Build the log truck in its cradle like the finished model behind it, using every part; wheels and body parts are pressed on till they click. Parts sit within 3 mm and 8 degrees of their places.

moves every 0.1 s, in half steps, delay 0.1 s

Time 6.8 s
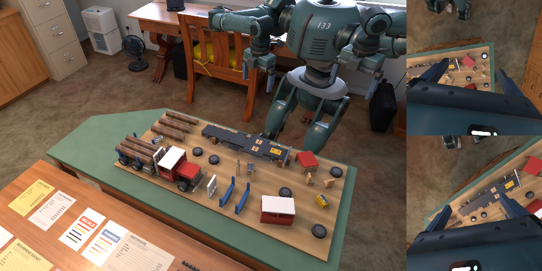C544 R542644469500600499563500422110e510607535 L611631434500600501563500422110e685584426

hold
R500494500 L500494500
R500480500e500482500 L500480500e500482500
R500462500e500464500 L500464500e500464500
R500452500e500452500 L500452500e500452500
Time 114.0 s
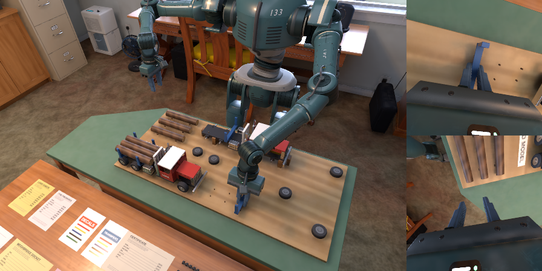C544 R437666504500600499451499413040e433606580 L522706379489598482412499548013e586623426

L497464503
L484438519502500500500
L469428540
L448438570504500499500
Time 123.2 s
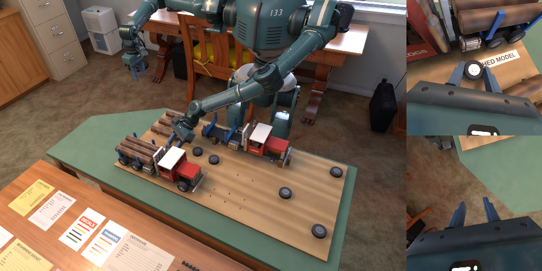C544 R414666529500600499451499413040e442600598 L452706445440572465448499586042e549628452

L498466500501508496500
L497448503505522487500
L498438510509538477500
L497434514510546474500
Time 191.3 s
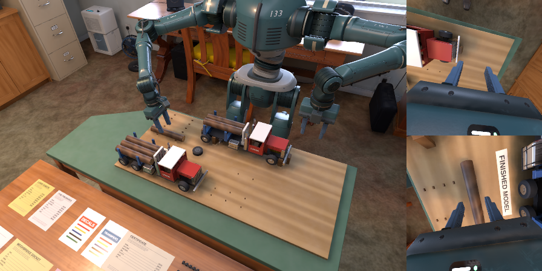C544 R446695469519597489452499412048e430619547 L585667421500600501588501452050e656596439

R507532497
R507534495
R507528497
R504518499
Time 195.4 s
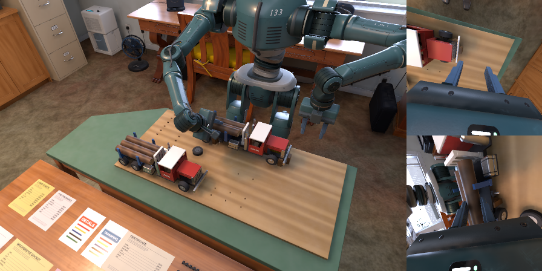C544 R506681451555566552468574441029e463626494 L585667421500600501588501452050e656595439

R500522498
R500522500
R500518500
R500512500
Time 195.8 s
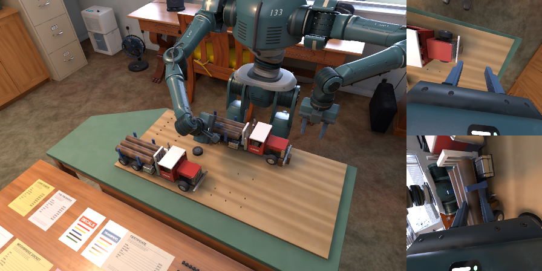C544 R506685450554566552468574440029e465628493 L585667421500600501588501452050e656595439

hold
R500502500
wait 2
R500502500500500500510
R500502500500500500507
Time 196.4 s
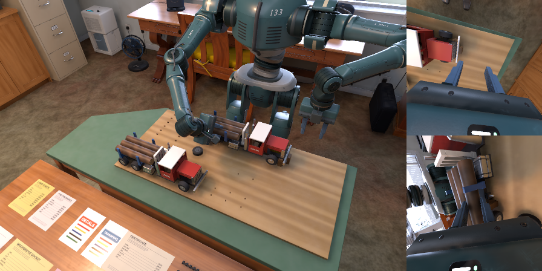C544 R506686450554566552468574440029e466629493 L585667421500600501588501452050e656595439

hold
hold
R495494495 L507508495500500500466
R485484486 L521526486
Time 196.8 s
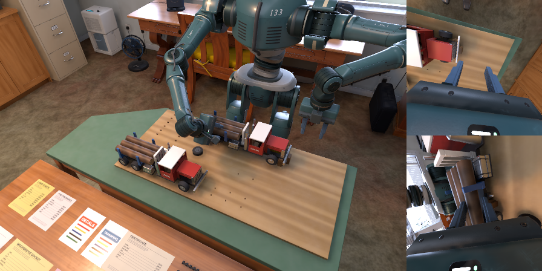C544 R506687450554566552468574440036e466629493 L585667421500600501588501452050e656595439

R480466481492500498500 L543550473
R478444481480500498500 L562572460
R471434483466502495527 L572584452
R460432487455504492500 L576590451
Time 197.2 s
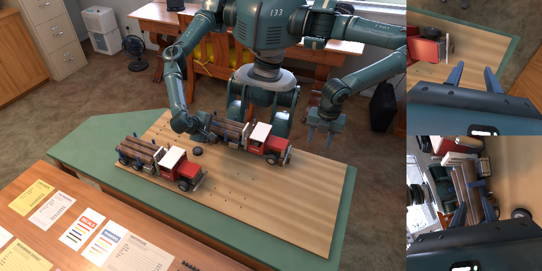C544 R502680447555568548469570436036e463625493 L592676416499600501588501452043e659599442

R445448490449506491500 L574590451
R431472489449508489500 L571590454
R429504489450510487500 L555578465
R437538488452512485500 L526560483
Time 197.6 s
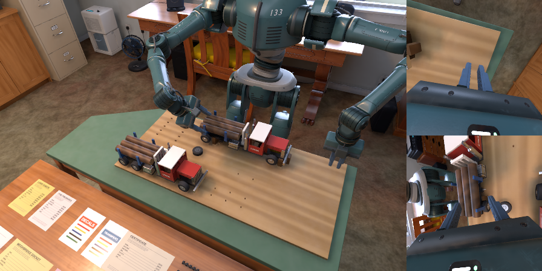C544 R491669445560577520469546416063e446620507 L608695406499600501588501452016e661604444

R453562492452514483500 L505544495
R468576495455516482500 L498538500e488518491
R482580496457518482500 L498534500e490518492
R488584497457520480500 L500530500e491516494
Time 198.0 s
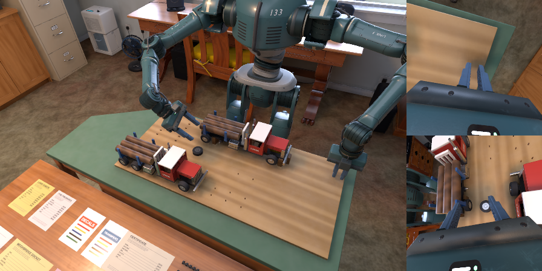C544 R481678443568572492466522409063e440629524 L612705404500600501588501452016e659607441

R494574499465520482500 L500524500e493510494
R497556497476516487500 Le493508494
R499532494486510491500 L500526500
hold
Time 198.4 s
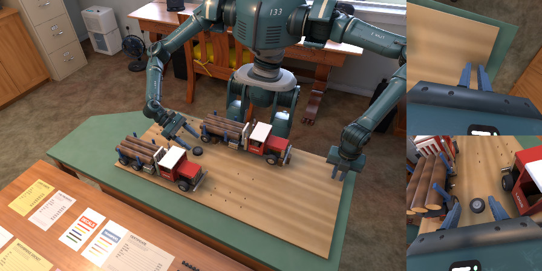C544 R479695443574556462454501411063e441641535 L611708404499600501588501452016e658608441

R503504497
R501502494500500500500
R501502496
hold
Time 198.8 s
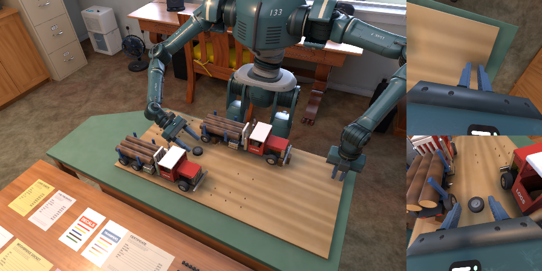C544 R479696443574553459452499412063e442643536 L611708404499600501588501452016e658608441

R501500496
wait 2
R502502492
R502502490
hold
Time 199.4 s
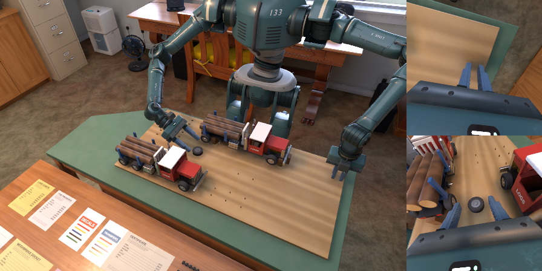C544 R479696442574553459452499412063e442643536 L611708404499600501588501452016e658608441

hold
R501502496
R506510493
R510520490
R515530487
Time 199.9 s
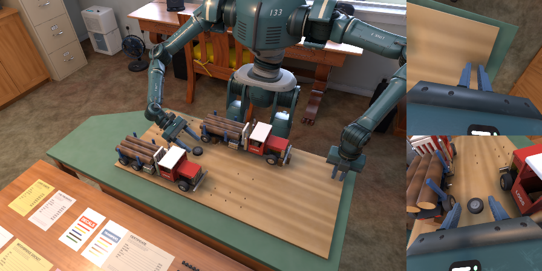C544 R479697442574553459452499412063e443644535 L611708404499600501588501452016e658608441

R517530487
R512526490
R508518493
R503510495
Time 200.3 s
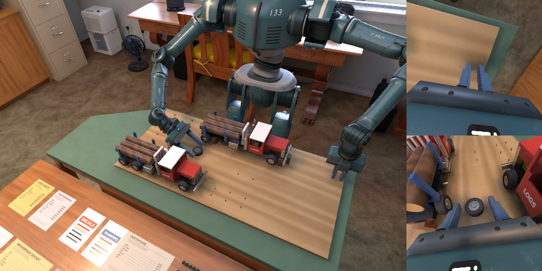C544 R482702440574553459452499412063e445647532 L611708404499600501588501452016e658608441

hold
hold
R501502496500500500469
hold
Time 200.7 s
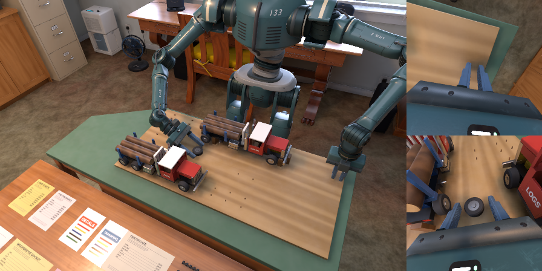C544 R483703440574553459452499412063e446647532 L611708404499600501588501452016e658608441

hold
hold
hold
hold
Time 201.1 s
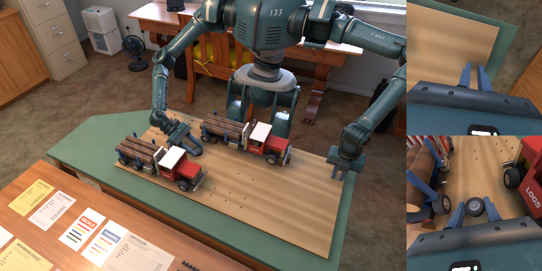C544 R483703440574553459452499412043e446647532 L611708404499600501588501452016e658608441

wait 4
R499504496
hold
R499504496502500500500
hold
hold
R501488496502502502500e489484504
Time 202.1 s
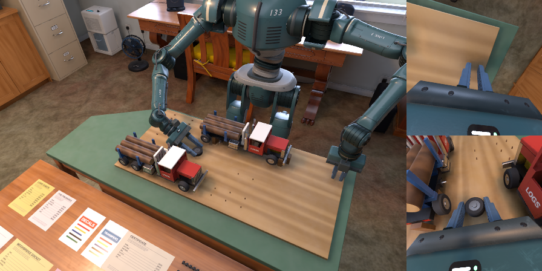C544 R482703440574553459452499412043e446647532 L611708404499600501588501452016e658608441

R501474496505508505500
R501468488513520517500
R500474482521532527500e461430500
R501472476524538532500e463414480
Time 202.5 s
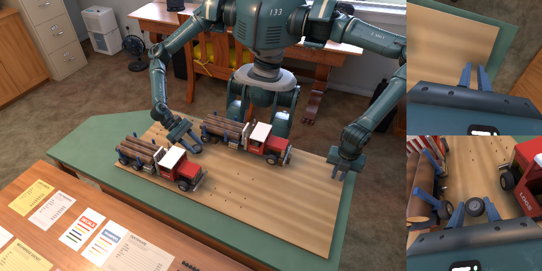C544 R482698439565561455444500417043e442642534 L611708404499600501588501452016e658608441

R504474474526540530500
R504476472529540527500
R506476471533542526500
R513476470541548527500
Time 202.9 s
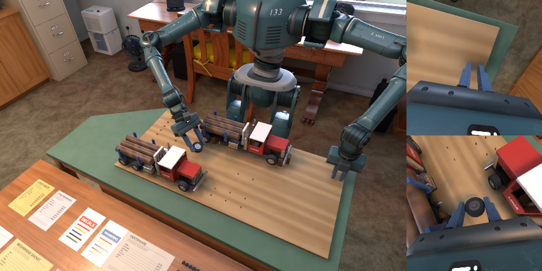C544 R483692434537581454423499436043e437625526 L611708404499600501588501452016e658608441

R519478471545552526500
R524484475548556525500
R530492484551556519500
R536498494554554514500
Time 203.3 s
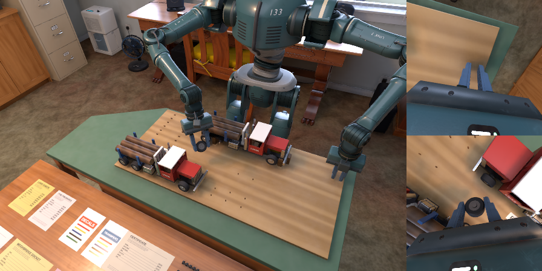C544 R488688429508596475405499468043e445615508 L611708404499600501588501452016e658608441

R540506507556554508500
R540514515554554504500
R536522522554554497500
R531528525553552491500
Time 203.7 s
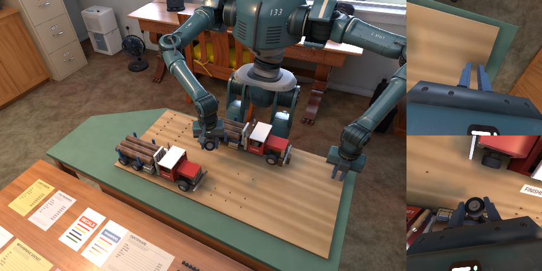C544 R496689432501599513400500507043e462615491 L611708404499600501588501452016e658608441

R523532526550550488500
R514534519544546485500
R509532516538540486500
R510528519523524491500
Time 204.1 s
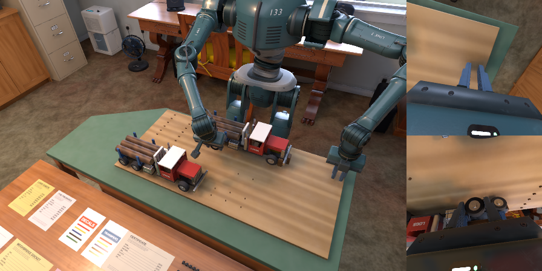C544 R500695437520589542409501542043e477623485 L611708404499600501588501452016e658608441

R512524519
R506516511
R502510502
hold
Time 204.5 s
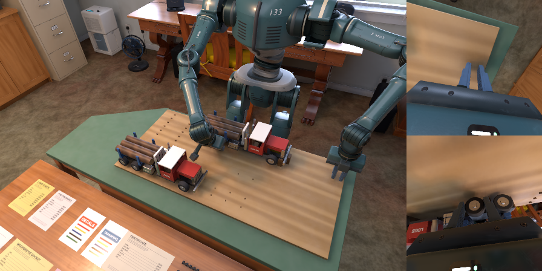C544 R502699441525585546412501548043e479628486 L611708404499600501588501452016e658608441

R500504498
hold
hold
hold
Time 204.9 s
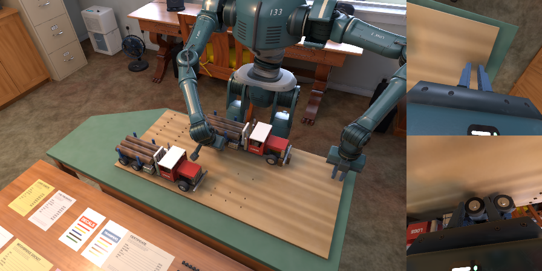C544 R502699442525585546412501548043e478628486 L611708404499600501588501452016e658608441

R500504498
R502504500
R503506503
R505506505
R508504508e485494505
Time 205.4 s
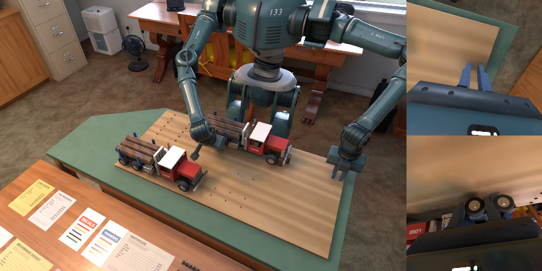C544 R502700443525585546412501548043e477628487 L611708404499600501588501452016e658608441

R508502510
R505502505
hold
hold
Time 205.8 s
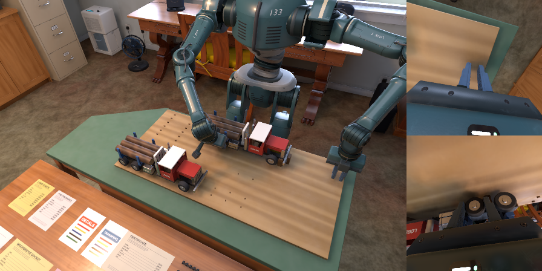C544 R504700445525585546412501548043e474627488 L611708404499600501588501452016e658608441

R511502515
R519502533
R518502531
R518502529
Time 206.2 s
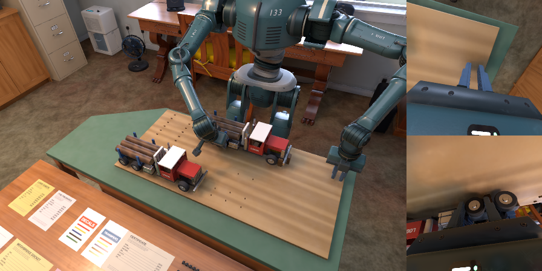C544 R504700446525587542413501549044e470627489 L611708404500600501588501452016e659608441

hold
hold
R507502508
R497504493
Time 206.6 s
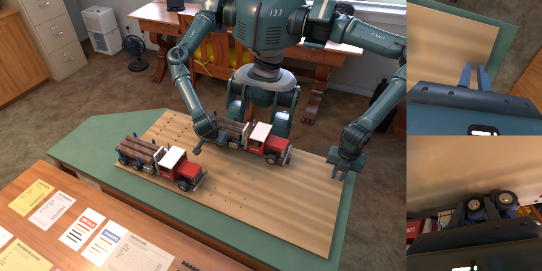C544 R505700446525587542413501549043e469626490 L611708404499600501588501452016e659608441

R496504489
hold
L500526500
hold
R496504491500498500510
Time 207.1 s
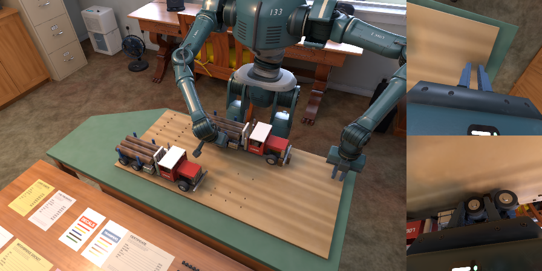C544 R504700446526585546412501548043e473627488 L611708404499600500588501452016e658608441

R496504491500498500507
R499502494
hold
R501500496 L500522500
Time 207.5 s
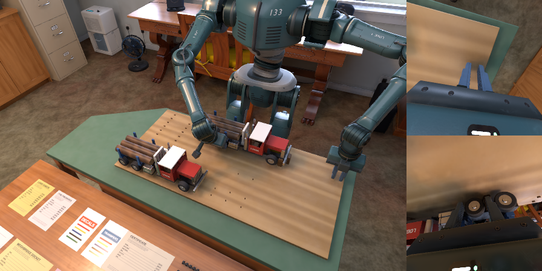C544 R504700445526585546412501548050e474628488 L611708404499600501588501452016e658608441

R494488489 L500508500
R490472479 L500490500
R487450475498500502500 L500464500
R486434479495500503510 L498438502
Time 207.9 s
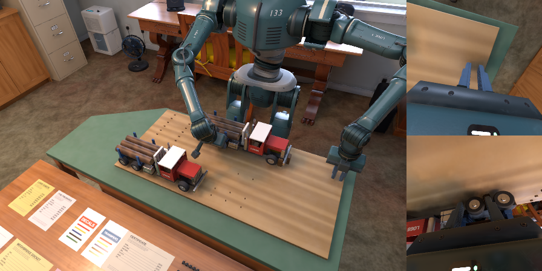C544 R503697443525585546412501547050e474626487 L611707404500600501588501452016e659608441

R488412489491500504500 L489428514
R489394502488502508500 L478426526500498500540
R482386518484502509500 L468420536500500500540
R472394535483500511500 L462414545500500500538
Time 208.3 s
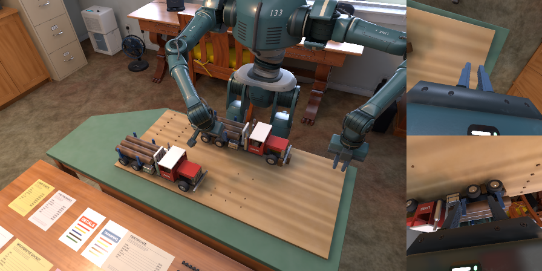C544 R501679440523589541412501548060e466615488 L609693406499600500588501453022e664605446

R453422555484500509500 L459412548
R437452572484500509500 L459414546
R426478584484500509500 L465426539
R425494590484500509500 L473444531
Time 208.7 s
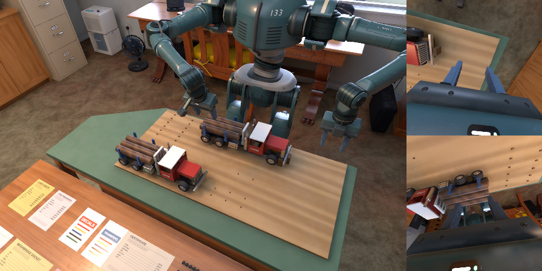C544 R492662451516594529412500548060e449603502 L601675416499600500588501453058e666603449

R425502592484500509500e434484613 L486470517
R423502592484500509500 L495490505
R423500590484498509500
R425502592486500509500
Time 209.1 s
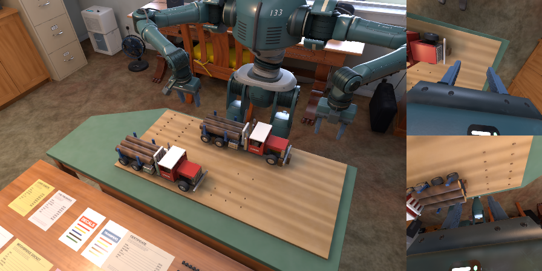C544 R475661470510598516412501548060e434599526 L597667420499600500588501453060e666602449

R425504590485500511500
R428508587484500509500
R442520569486500507500
R459528548490500506500
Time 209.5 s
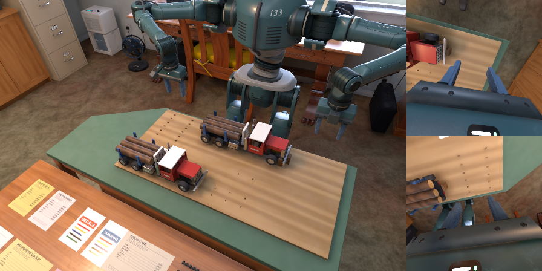C544 R460662488503600504412501548060e429601555 L597667420499600501588501453060e666602449

R479522522
R492508507
R500502500 L500500500
hold
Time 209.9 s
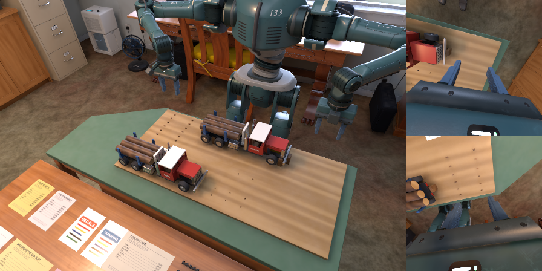C544 R454666495500600499412501548060e429603566 L597667420499600501588501453060e666602449

hold
R500500500
R500500502
R499498504
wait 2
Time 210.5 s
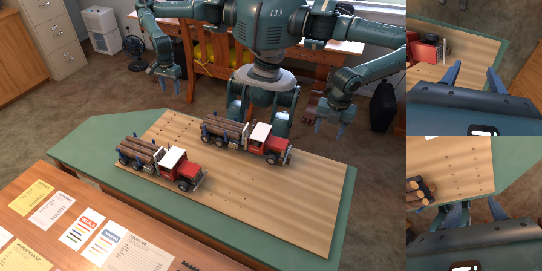C544 R454666495500600500412500548060e429603566 L597667420499600501588501453060e666602449

hold
hold
hold
hold
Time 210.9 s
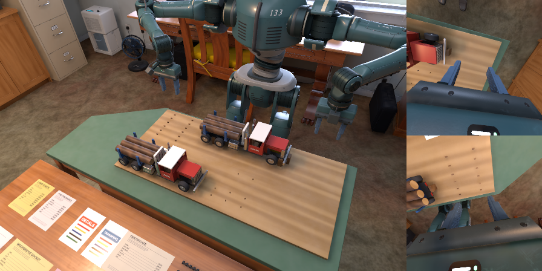C544 R454665495500600500412500548060e430603566 L597667420499600501588501453060e666602449

hold
hold
hold
hold
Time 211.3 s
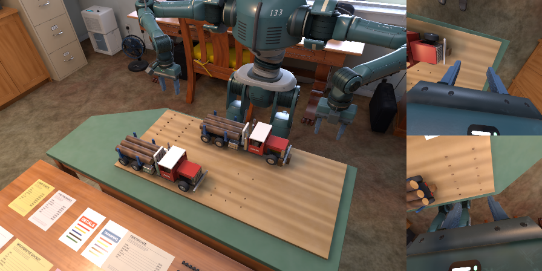C544 R454665495500600500412500548060e429603566 L597667420499600501588501453060e666602449

done
